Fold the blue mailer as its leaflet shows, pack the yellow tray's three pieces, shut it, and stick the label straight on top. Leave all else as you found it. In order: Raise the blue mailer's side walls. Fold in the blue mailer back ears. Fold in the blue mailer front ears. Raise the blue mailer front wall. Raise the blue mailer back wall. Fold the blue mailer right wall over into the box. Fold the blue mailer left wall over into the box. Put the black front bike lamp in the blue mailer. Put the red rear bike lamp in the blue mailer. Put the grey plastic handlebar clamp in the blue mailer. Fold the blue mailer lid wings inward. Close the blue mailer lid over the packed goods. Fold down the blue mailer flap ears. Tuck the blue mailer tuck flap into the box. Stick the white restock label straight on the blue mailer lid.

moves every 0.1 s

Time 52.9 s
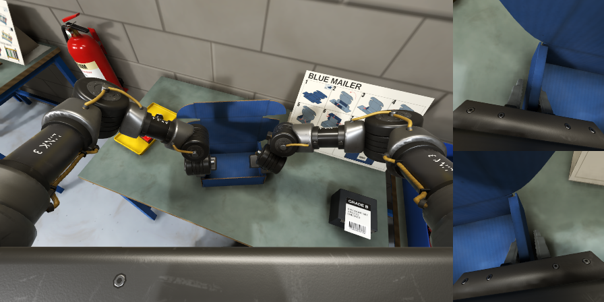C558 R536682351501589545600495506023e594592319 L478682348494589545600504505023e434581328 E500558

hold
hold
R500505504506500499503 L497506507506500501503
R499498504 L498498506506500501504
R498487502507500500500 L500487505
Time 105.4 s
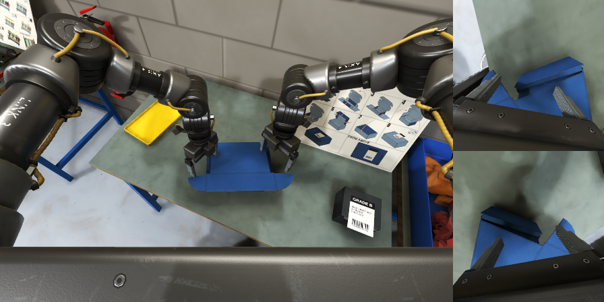C558 R544658339499599486563490423108e591553329 L482663336502599487559509580107e436554331 E500558

R501514488503500500500 L500512498501500500500
R501518485504500500500
R501517485503500500500 L500505499
R500511490502500500500
hold
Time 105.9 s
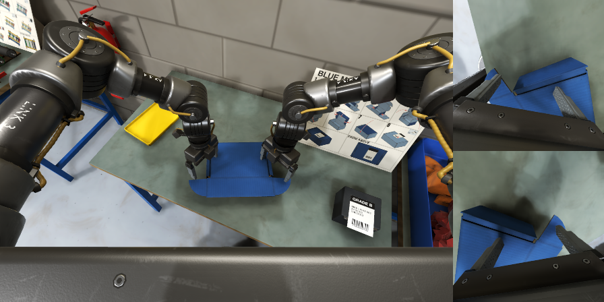C558 R545665333499600491562494422108e593559328 L482666336502599489559507580107e436556332 E500558

hold
hold
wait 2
R500499501
hold
hold
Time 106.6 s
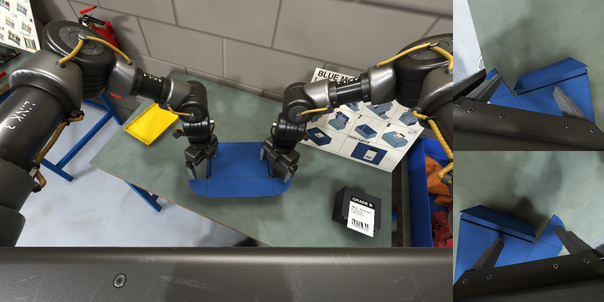C558 R545665333499600491562494422108e593559328 L482666336502599489559507580107e436556331 E500558

hold
R500503501502499500500
R500505501505499500500
R500507500506500500500
R500507500505500500500 L500501499
R500505500503500500500 L500498499500501501500
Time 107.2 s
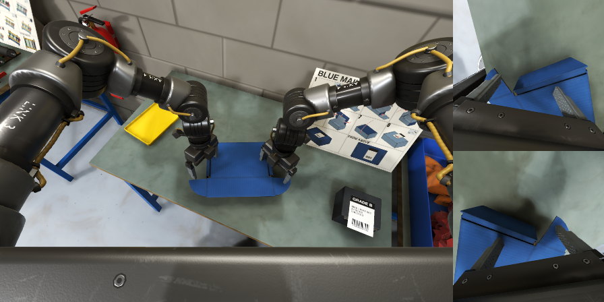C558 R545667333499600498563499422107e594561328 L482666336502599489559507580107e435556332 E500558

L500496498501501501500
L500495493502500500500
L500497488503500500500
L500502488503500500500
L500506492503500500500
